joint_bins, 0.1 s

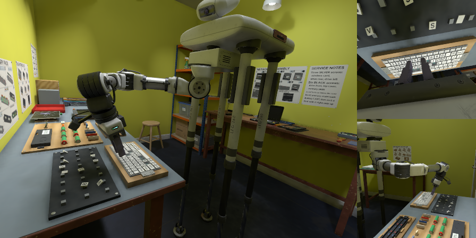R joints 41 91 -93 105 -74 99 -119, 649 87 54, -33 -6 -94, 8 -100 4, 24. Torso joints 607. Base. Camera 803 602 284, -59 -78 -21, -81 59 8

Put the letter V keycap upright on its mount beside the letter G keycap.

110 125 127 98 136 138 116 55 128 128 128 128
